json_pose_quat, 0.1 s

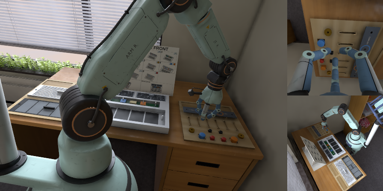R 267 -413 89, 0 0 -100, 90 -43 0, 26, tips 0 -21 146, 18 11 147, -18 11 147. Base. Camera -364 -177 562, 84 7 -54, 13 -99 7
{"arm": {"position": [0.267, -0.413, 0.089], "rotation": [0.001, -0.845, -0.535, -0.001], "gripper": 0.026, "thumb": [0.000, -0.021, 0.146], "index": [0.018, 0.011, 0.147], "middle": [-0.018, 0.011, 0.147]}, "base": [0.000, 0.000, 0.000]}

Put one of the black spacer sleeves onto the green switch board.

{"arm": {"position": [0.256, -0.448, 0.071], "rotation": [-0.004, -0.857, -0.516, 0.001], "gripper": 0.027, "thumb": [0.000, -0.021, 0.147], "middle": [-0.019, 0.011, 0.147]}}
